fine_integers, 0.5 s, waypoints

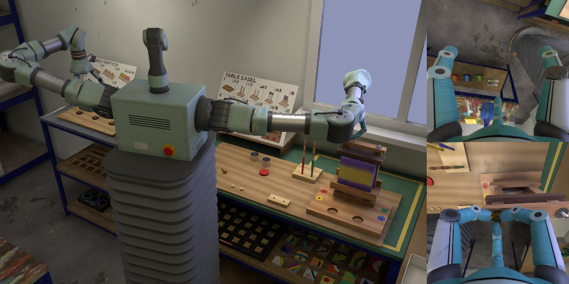R 354 -621 315, 0 0 -100, -73 -69 0, 13, tips 0 -19 131, 12 6 132, -11 4 131. L 243 459 441, 0 0 -100, 48 -88 0, 142, tips 0 82 147, 71 -41 147, -71 -41 147. Base. Camera -1136 -600 1131, 81 29 -50, 32 -95 -3
35424,-62085,31535,-28836,12411,61,1319,0,-1877,13089,1167,562,13248,-1120,449,13131,24274,45854,44130,30429,7719,-11,14210,0,8199,14658,7111,-4102,14653,-7107,-4099,14655,0,0,0

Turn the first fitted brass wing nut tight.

35588,-62137,31524,-16462,26815,14,0,0,-1509,12834,69,60,12450,-222,151,12532,24266,45890,44113,30410,7712,-19,14210,0,8202,14656,7112,-4102,14652,-7112,-4101,14652,3,-11,8
